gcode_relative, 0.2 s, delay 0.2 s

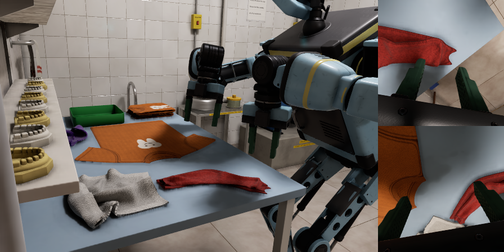R 504 -33 888, 19 16 -97, -66 75 -1, 90. L 419 201 863, 0 0 -100, -66 75 0, 45. Base. Camera 828 797 1129, -31 -91 -28, -95 32 3

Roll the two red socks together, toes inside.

T2 G91 G1 X-1.5 Y4.6 Z-15.0 A-0.9 B-1.2 C0.8 S45.1
